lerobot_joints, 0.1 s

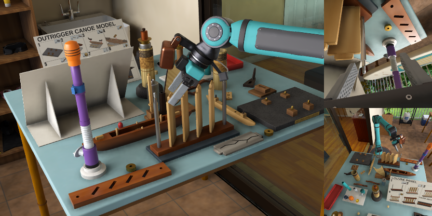R joints -52 -10 97 18 60 -32, 392 512 231, 14 60 -79, -98 19 -3, 77. Camera -693 697 724, 89 -12 -44, -17 -98 -7
{"j1.pos": -51.6, "j2.pos": -10.4, "j3.pos": 96.6, "j4.pos": 17.6, "j5.pos": 59.6, "j6.pos": -32.4, "grip.pos": 70}

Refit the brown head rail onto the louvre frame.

{"j1.pos": -56.6, "j2.pos": -7.1, "j3.pos": 96.7, "j4.pos": 20.5, "j5.pos": 59.0, "j6.pos": -37.5, "grip.pos": 67}
